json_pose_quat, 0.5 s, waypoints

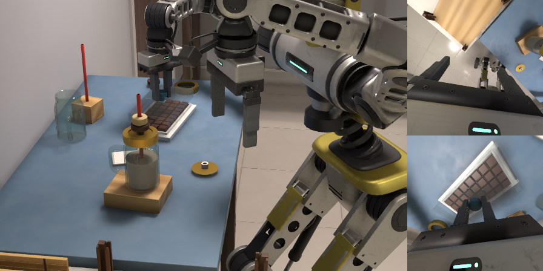R 328 -311 80, 1 0 -100, 94 34 1, 27. L 420 320 296, 0 0 -100, 0 -100 0, 110. Base. Camera 830 1187 762, -34 -82 -45, -92 38 0
{"right": {"position": [0.328, -0.311, 0.080], "rotation": [0.002, 0.576, 0.817, 0.002], "gripper": 0.027}, "left": {"position": [0.420, 0.320, 0.296], "rotation": [0.000, 1.000, 0.000, 0.000], "gripper": 0.110}, "base": [0.000, 0.000, 0.000]}

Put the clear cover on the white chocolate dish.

{"right": {"position": [0.328, -0.311, 0.061], "rotation": [0.002, 0.576, 0.818, 0.002], "gripper": 0.023}, "base": [-0.001, 0.000, 0.000]}
